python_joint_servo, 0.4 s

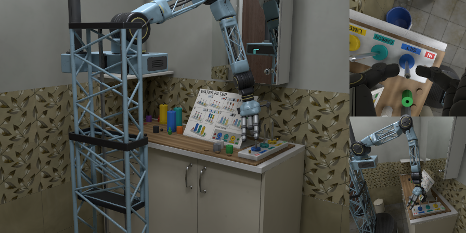R joints 17 64 -20 110 -69 -5 -146, 546 -391 977, 4 -27 -96, -98 -18 1, 30, tips 0 -28 158, 30 124 158, 0 25 160, -30 124 158. Torso joints 853. Base. Camera -1349 -1188 1493, 81 55 -20, 56 -83 0
arm.servo_j([0.295, 1.120, -0.344, 1.921, -1.201, -0.087, -2.544])
arm.gripper.move(0.030)
arm.move_thumb(0.000, -0.028, 0.158)
arm.move_index(0.030, 0.124, 0.158)
arm.move_middle(0.000, 0.025, 0.160)
arm.move_ring(-0.030, 0.124, 0.158)
torso.move(0.853)
base.move(0.000, 0.000, 0.000)

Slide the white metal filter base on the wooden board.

arm.servo_j([0.226, 1.229, -0.418, 1.872, -1.125, -0.168, -2.541])
arm.move_index(0.030, 0.125, 0.157)
arm.move_ring(-0.030, 0.126, 0.157)
